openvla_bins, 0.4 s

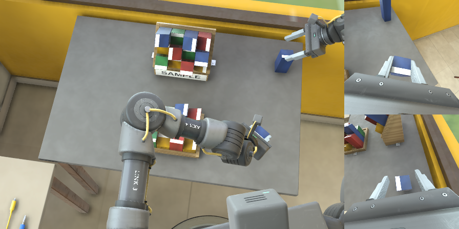R 406 -231 1408, -70 20 69, 9 -93 36, 70. L 282 59 1289, 50 -21 84, 71 65 -27, 43. Base. Camera 1366, 0 -37 -93

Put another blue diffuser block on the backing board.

128 128 128 128 128 128 162 66 100 89 128 110 85 60 128 128 128
